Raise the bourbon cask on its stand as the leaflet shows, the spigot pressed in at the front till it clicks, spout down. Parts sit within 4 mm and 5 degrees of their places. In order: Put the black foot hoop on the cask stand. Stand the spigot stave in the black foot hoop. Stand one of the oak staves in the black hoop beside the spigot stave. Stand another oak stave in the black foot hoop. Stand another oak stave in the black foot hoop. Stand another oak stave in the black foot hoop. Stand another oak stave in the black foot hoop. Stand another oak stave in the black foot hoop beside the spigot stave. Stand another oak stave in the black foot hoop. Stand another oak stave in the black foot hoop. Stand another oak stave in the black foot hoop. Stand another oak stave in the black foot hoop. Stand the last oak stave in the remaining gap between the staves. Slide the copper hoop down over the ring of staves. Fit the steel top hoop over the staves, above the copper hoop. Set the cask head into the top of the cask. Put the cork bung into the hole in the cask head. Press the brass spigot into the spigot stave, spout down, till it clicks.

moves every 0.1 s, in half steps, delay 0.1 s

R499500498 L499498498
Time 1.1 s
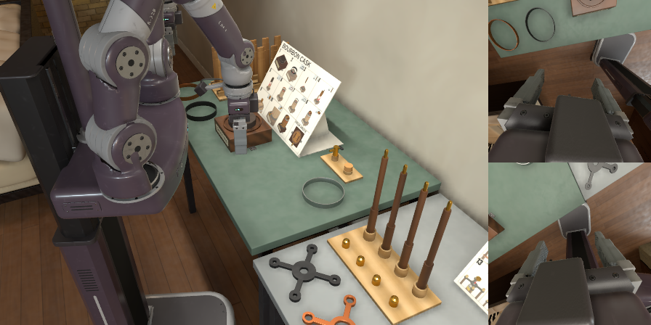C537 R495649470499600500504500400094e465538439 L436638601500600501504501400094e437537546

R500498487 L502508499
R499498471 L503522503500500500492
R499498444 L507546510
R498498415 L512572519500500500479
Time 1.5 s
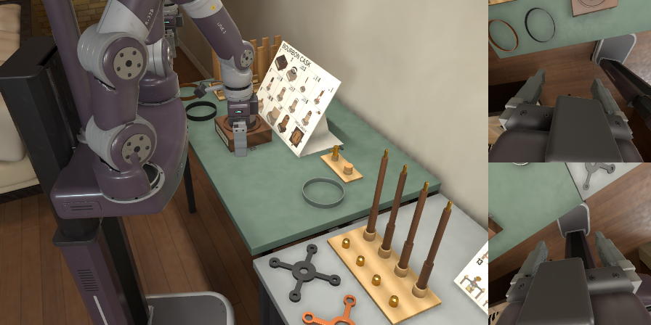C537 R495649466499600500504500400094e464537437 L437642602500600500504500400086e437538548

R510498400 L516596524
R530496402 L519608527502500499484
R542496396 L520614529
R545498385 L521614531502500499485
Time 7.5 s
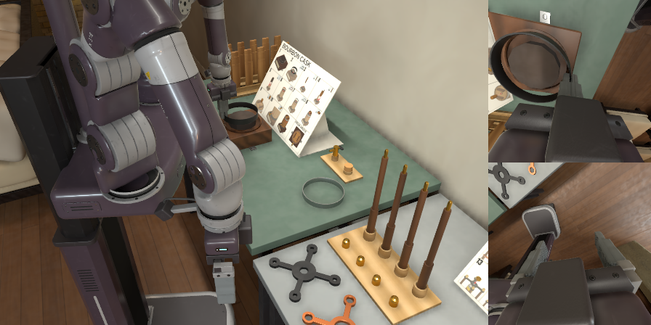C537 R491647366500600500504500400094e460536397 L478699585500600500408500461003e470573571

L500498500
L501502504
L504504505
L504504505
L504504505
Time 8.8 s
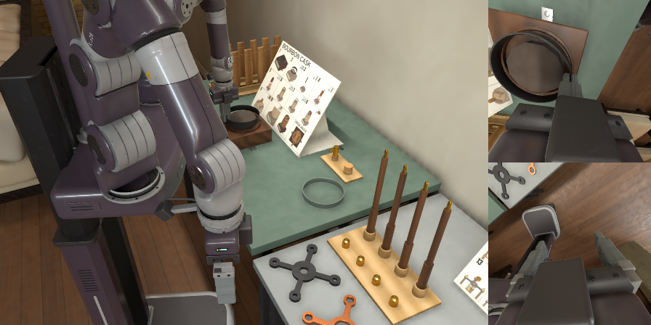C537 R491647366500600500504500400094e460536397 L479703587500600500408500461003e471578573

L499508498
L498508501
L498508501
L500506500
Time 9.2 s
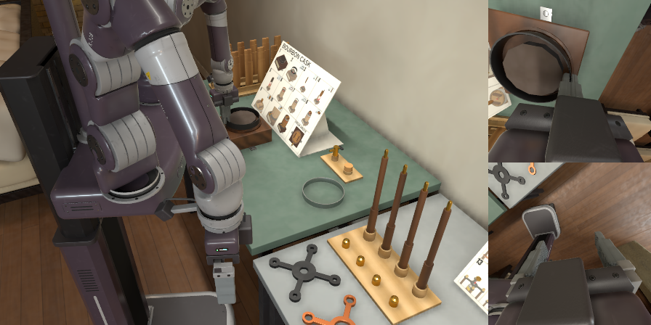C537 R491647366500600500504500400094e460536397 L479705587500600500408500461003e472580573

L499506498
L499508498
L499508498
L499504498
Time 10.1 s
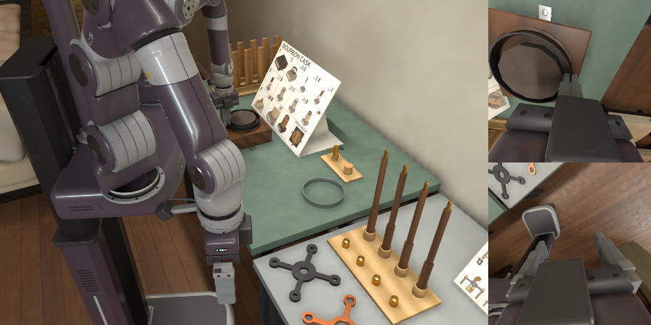C537 R491647366500600500504500400094e460536397 L479708587500600500408500461008e472583574

hold
L500498500
hold
hold
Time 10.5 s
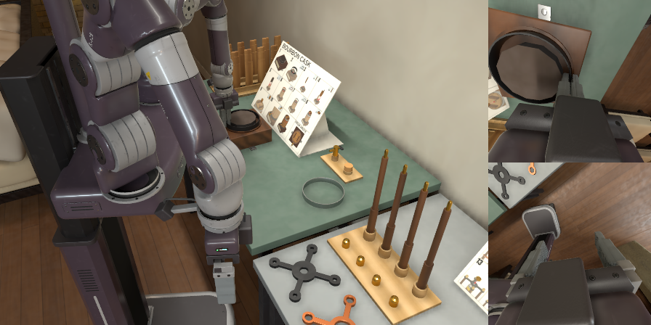C537 R491647366500600500504500400094e460536397 L479709587500600500408500461006e472583574

hold
hold
hold
L499486498
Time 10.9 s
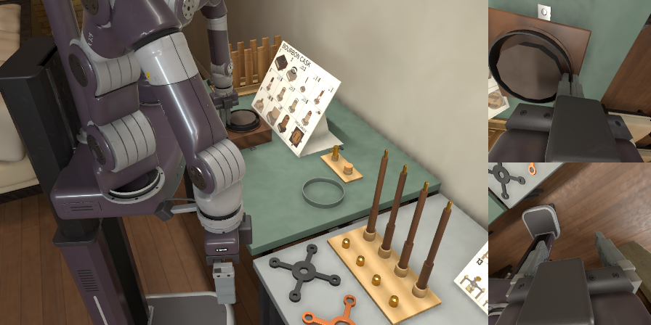C537 R491647366500600500504500400094e460536397 L479709587500600500408500461006e472583574

L499468498
L499440498
L500416500
L498400501
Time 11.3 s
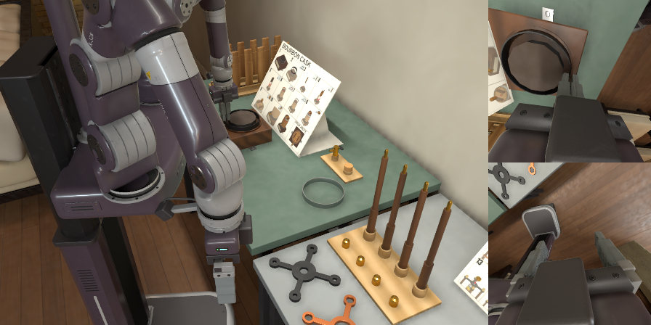C537 R491647366500600500504500400094e460536397 L479697587500600501408501461006e470573570

L497392499
L497396499
L500406500
L500430500
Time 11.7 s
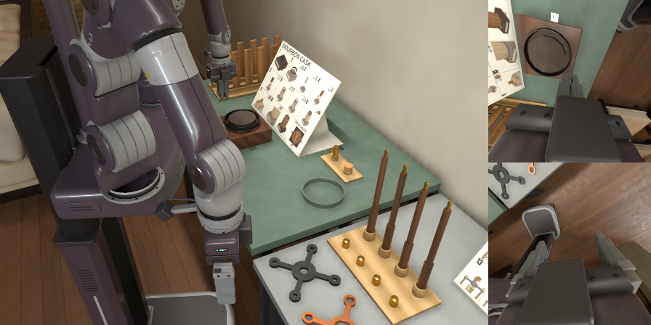C537 R491647366500600500504500400094e460536397 L479678587501600501408501461006e466559563

L500456500
L499480498
L500492500
hold
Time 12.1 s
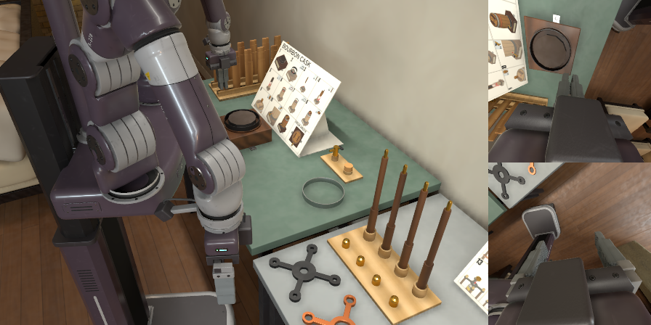C537 R491647366500600500504500400094e460536397 L479670587500600501408501461006e463552557

hold
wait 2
B500502500
B500507500
L498500501 B499515500
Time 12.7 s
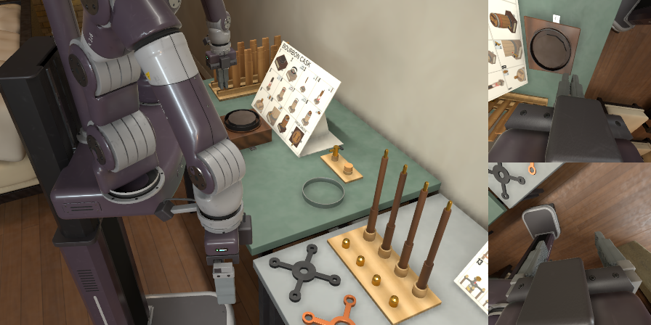C537 R491647366500600500504500400094e460536397 L479670588500600500408500461006e463552558

B498524500
B498533500
B498540500
B498547501
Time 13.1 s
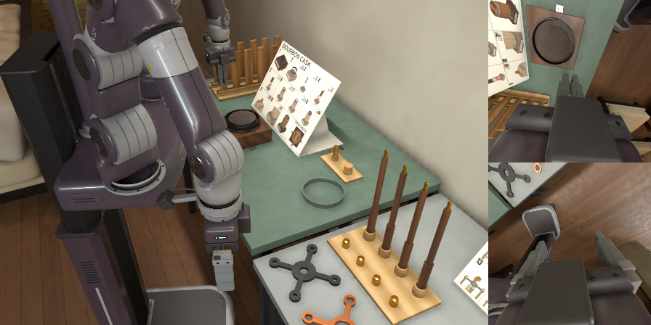C537 R490647375500600501504501400094e459536407 L478669596500600501408501461006e462552567

B497553501
B497559500
B496563500
B496567501
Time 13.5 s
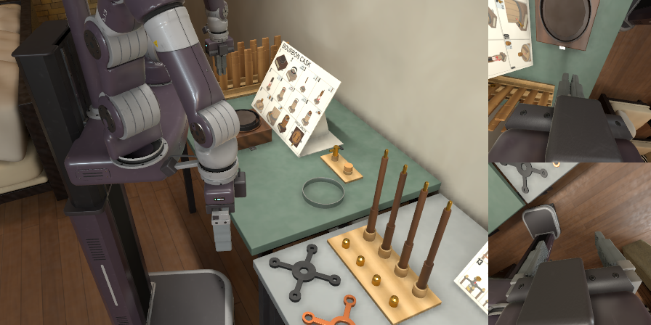C537 R488647397500600501504501400094e457536428 L476670618500600501408500461006e460552589

B496569501
R498498501 B496571500
B496572500
B497571501
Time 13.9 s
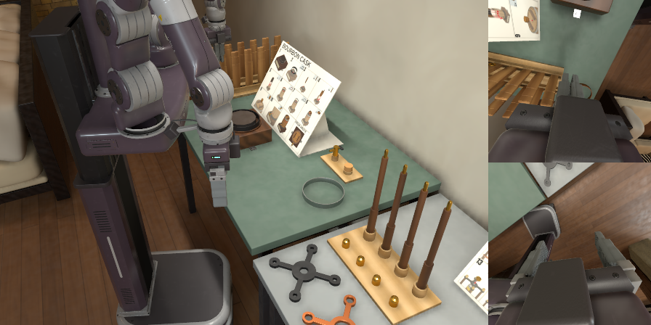C537 R485647427500600500504500400094e455536458 L473670648500600500408500461006e457552618

B497570501
B496568500
B496564500
B497560501
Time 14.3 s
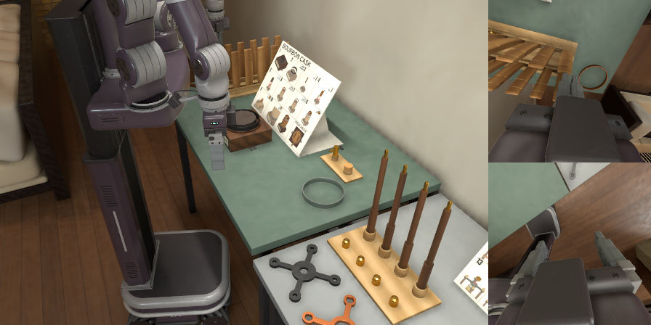C537 R483647457500600500504500400094e452536487 L470670678500600500408500460006e454552648

B497556501
B497549500
B497542500
B498534500
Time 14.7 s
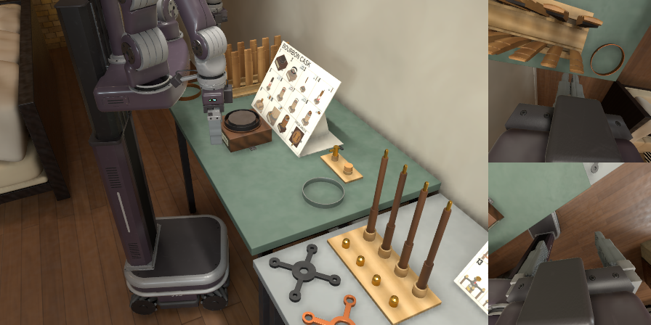C537 R480647481500600500504500400094e450536511 L467670703500600500408500460006e451552672

B499527500
B499519500
B499511500
hold
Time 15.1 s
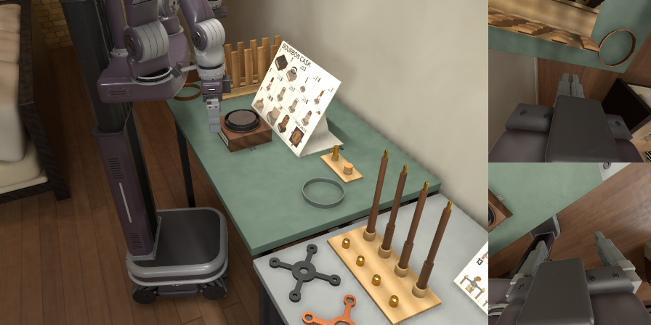C537 R479647493500600500504500400094e449536523 L466670714500600500408500460006e450551684

hold
hold
hold
hold
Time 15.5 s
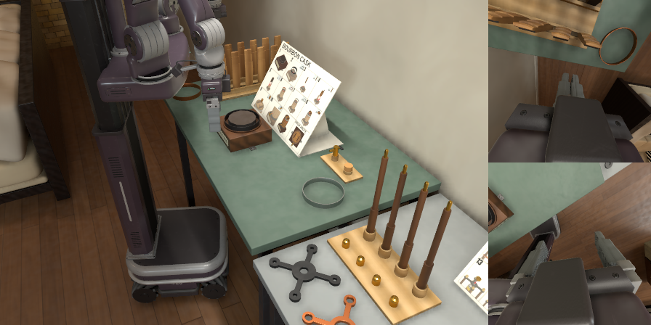C537 R479647493500600500504500400094e448536524 L466670715500600500408500460006e450552685

L512498498500490500500
L530496490500478500505
L557494482500460500500
L584492475500444500508
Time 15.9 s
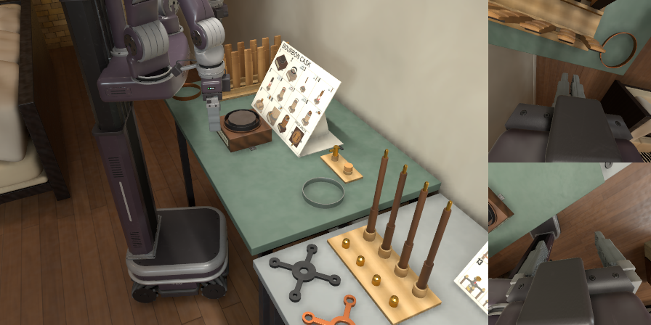C537 R479647493500600500504500400094e448536524 L470669714500600500413500450011e454552683

L602492471500430500500
L610492471500424500508
L614494470500422500500
L614498468500422500508
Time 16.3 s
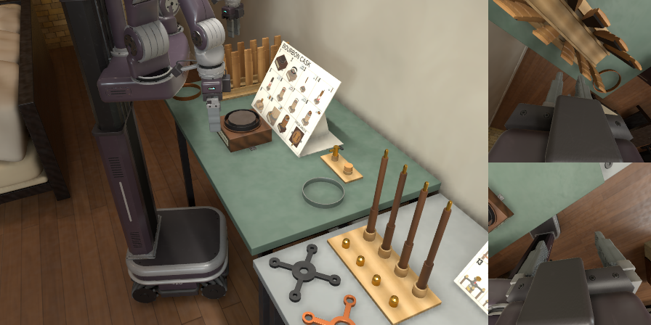C537 R479647493500600500504500400094e448536524 L489668709500600501443500418027e463554679

L612502468499422498500
L612506468499422498500
L607510472501426497500
L595514474501434497500
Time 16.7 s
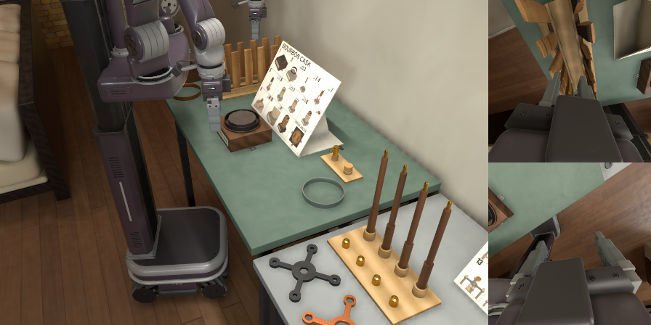C537 R479647493500600500504500400094e448536524 L513669702499600500497500400035e476560674

L570512482499452498500
L543508488499470498500
L519502494501486497500
hold
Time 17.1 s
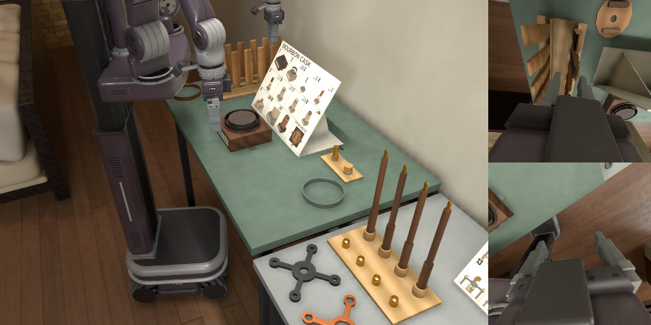C537 R479647493500600500504500400094e448536524 L529671698499600500533500406035e484568672

L498498501499500498500
L498498501
hold
hold
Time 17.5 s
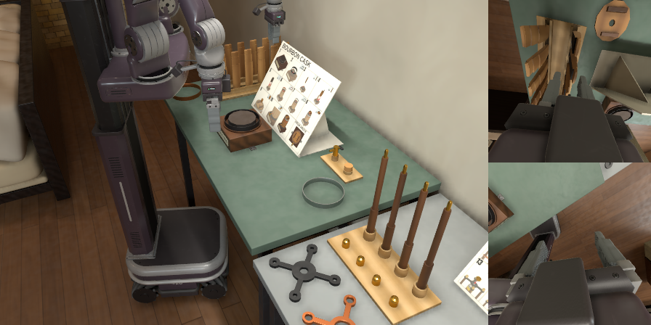C537 R479647493500600500504500400094e448536524 L530672697500600500535500406035e485568672

L498492501
L498486501
L497486499
L497494499
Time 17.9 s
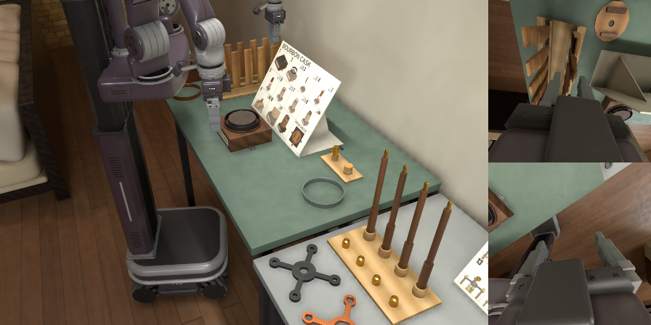C537 R479647493500600500504500400094e448536524 L530670698500600500535500406035e484568671

hold
hold
hold
hold
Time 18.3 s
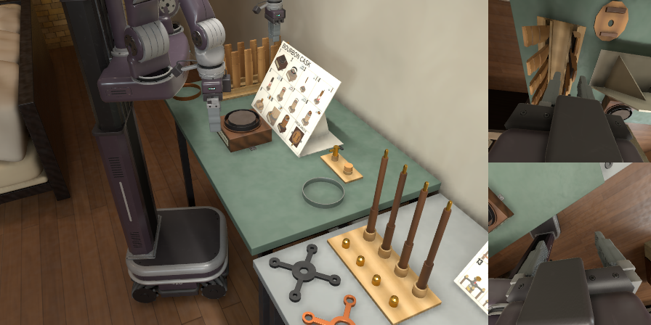C537 R479647493500600500504500400094e448536524 L530670697500600500535500406035e484567671

hold
L496498501
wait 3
B501503500
B504510500
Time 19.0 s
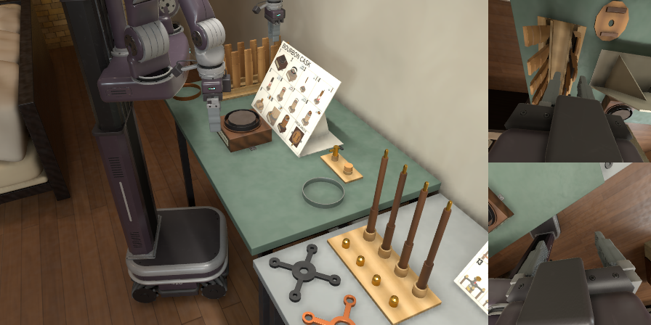C537 R479647493500600500504500400094e448536524 L530670698500600500535500406035e484567672

B506515500
B504513500
hold
hold
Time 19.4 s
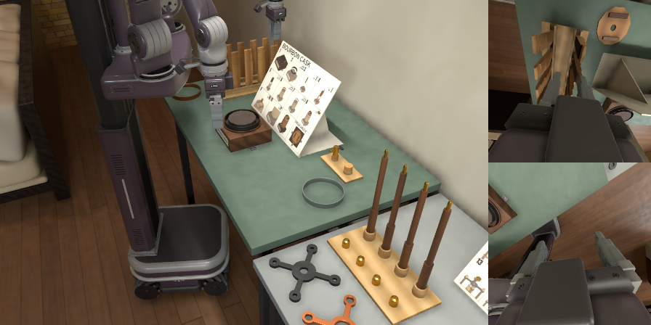C537 R481647498500600500504500400094e450536529 L531670703500600500535500406035e485567676

hold
hold
hold
hold
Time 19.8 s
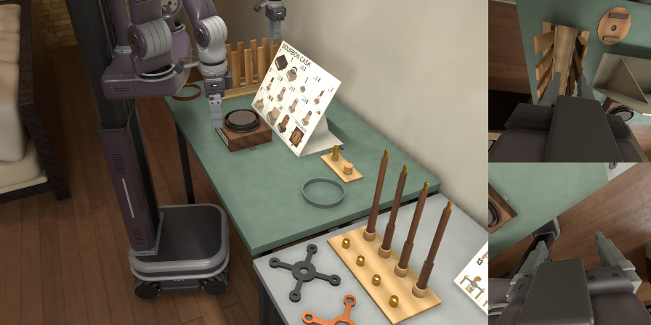C537 R480647498500600501504501400094e450536529 L531669702500600500535500406035e485567676

hold
hold
hold
hold
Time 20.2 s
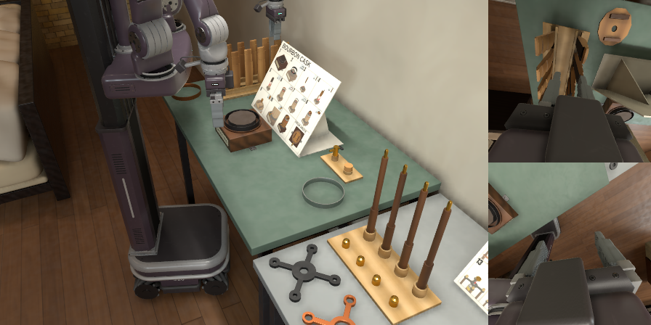C537 R481647499500600500504500400094e450536529 L531670703500600500535500406035e485567677

L495502485
L493504471
L492506463
L493504464
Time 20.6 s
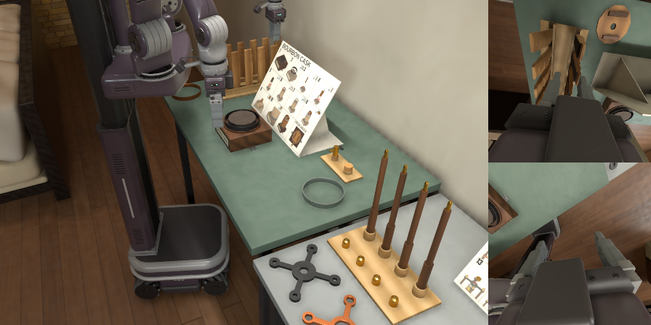C537 R481647498500600500504500400094e450536529 L530671700500600500535500406035e485566675

L493502479
hold
L498498501
hold
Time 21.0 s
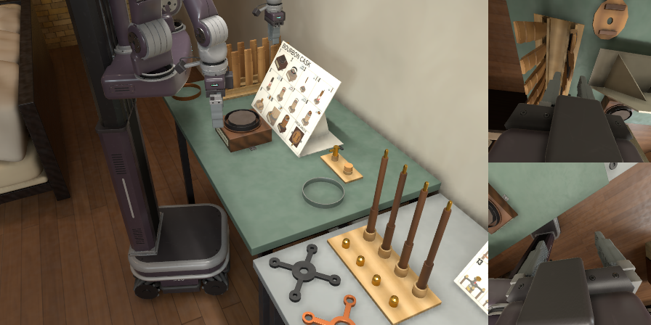C537 R481647498500600500504500400094e450536529 L530671695500600500535500406035e485565673

hold
hold
L499510503500498500500
L497522505
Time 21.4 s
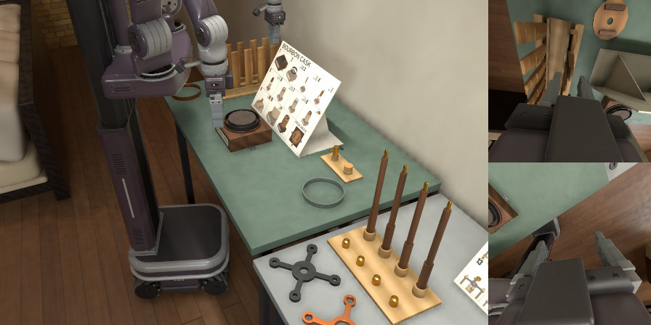C537 R481647498500600500504500400094e450536529 L530672695500600500535500406035e485565673

L496528506
L497524505
L499514503
hold
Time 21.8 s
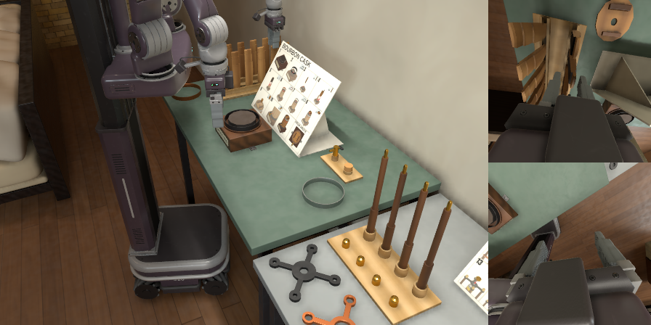C537 R481647498500600500504500400094e450536529 L530677696500600500536500407035e487569674

L497498499
L497498499502500499465
hold
hold
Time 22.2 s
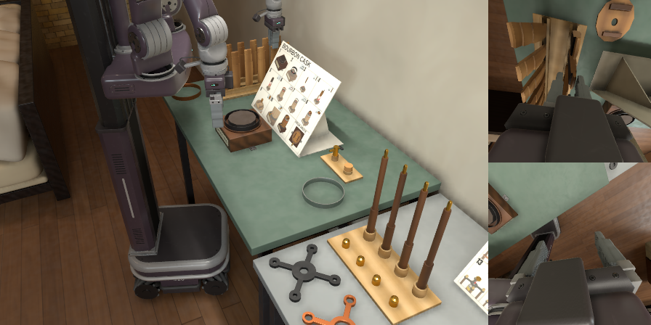C537 R481647498500600500504500400094e450536529 L530677696500600500536500407011e487569674

hold
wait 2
L498482501
L497464499
L498450494
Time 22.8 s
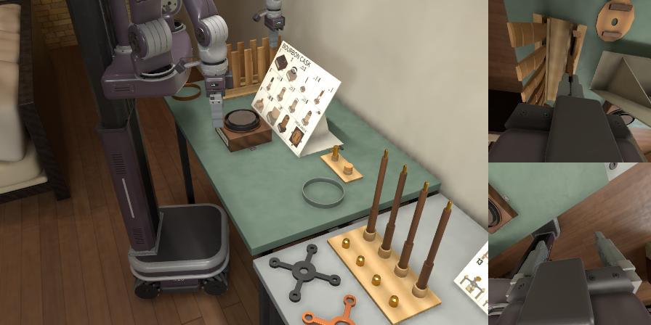C537 R481647498500600500504500400094e450536529 L530676696500600501536501407006e487569674

L502444487498504501500
L506444473497508499500
L507450458500514500500
L496458442500522500500
